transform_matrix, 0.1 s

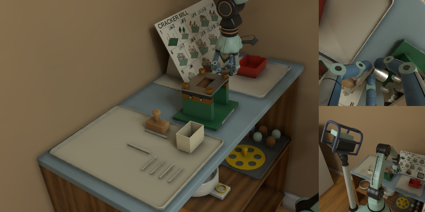R 407 -198 105, 4 -6 -100, 31 95 -5, 13, tips 0 -10 143, 15 7 145, -16 7 145. Base. Camera 300 1037 713, 26 -82 -52, -97 -25 -9
matrix: -0.951 0.306 0.036 0.407 0.303 0.951 -0.065 -0.198 -0.054 -0.051 -0.997 0.105; gripper: 0.013; thumb: 0.000 -0.010 0.143; index: 0.015 0.007 0.145; middle: -0.016 0.007 0.145
base: 0.000 0.000 0.000

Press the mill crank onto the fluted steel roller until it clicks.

matrix: -0.957 0.288 0.039 0.407 0.285 0.956 -0.068 -0.194 -0.057 -0.054 -0.997 0.103; gripper: 0.000; thumb: 0.000 0.001 0.137; index: -0.010 -0.003 0.130; middle: 0.011 -0.004 0.128
